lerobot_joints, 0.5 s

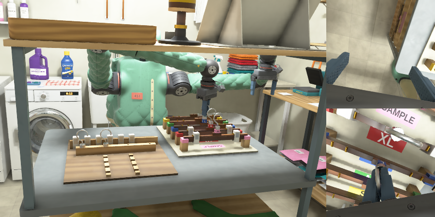R joints 122 8 -105 102 120 -75 49, 613 204 134, 0 0 -100, 59 -81 0, 4. L joints 145 88 -116 119 106 -114 34, 516 565 208, 0 0 -100, 0 -100 0, 110. Torso joints 484. Base. Camera 1830 -345 500, -93 26 -26, 26 97 5
{"right_j1.pos": 122.1, "right_j2.pos": 8.4, "right_j3.pos": -104.9, "right_j4.pos": 101.7, "right_j5.pos": 120.0, "right_j6.pos": -75.4, "right_j7.pos": 49.0, "right_grip.pos": 4, "left_j1.pos": 145.0, "left_j2.pos": 87.9, "left_j3.pos": -115.9, "left_j4.pos": 118.8, "left_j5.pos": 106.1, "left_j6.pos": -114.2, "left_j7.pos": 33.9, "left_grip.pos": 100, "t1.pos": 483.9, "forward.pos": 0.0, "left.pos": 0.0, "turn_left.pos": 0.0}

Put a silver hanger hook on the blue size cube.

{"right_j1.pos": 130.5, "right_j2.pos": 5.6, "right_j3.pos": -113.8, "right_j4.pos": 101.9, "right_j5.pos": 128.5, "right_j6.pos": -67.4, "right_j7.pos": 100.8, "right_grip.pos": 0, "left_j1.pos": 145.0, "left_j2.pos": 87.9, "left_j3.pos": -115.9, "left_j4.pos": 118.8, "left_j5.pos": 106.2, "left_j6.pos": -114.2, "left_j7.pos": 33.9, "left_grip.pos": 100, "t1.pos": 483.7, "forward.pos": 0.0, "left.pos": 0.0, "turn_left.pos": 0.0}
